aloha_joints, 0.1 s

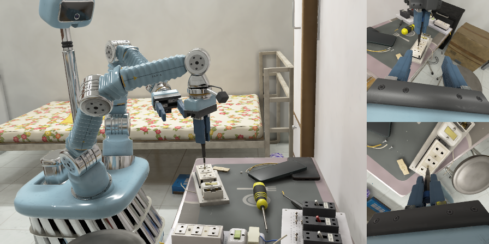R joints 31 27 45 61 -39 100 -147, 535 -369 139, 0 0 -100, -48 -88 0, 14. L joints -76 22 -33 113 108 17 62, 425 -228 176, 43 -84 -34, -89 -46 0, 61. Torso joints 182. Camera 671 -1383 474, -18 95 -27, 98 16 -7
[-1.325, 0.377, -0.569, 1.965, 1.884, 0.301, 1.078, 0.65, 0.539, 0.465, 0.779, 1.073, -0.675, 1.750, -2.566, 0.15, 0.182]

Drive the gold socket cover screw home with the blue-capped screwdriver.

[-1.323, 0.379, -0.568, 1.962, 1.880, 0.302, 1.082, 0.65, 0.506, 0.457, 0.705, 1.084, -0.642, 1.728, -2.206, 0.01, 0.182]
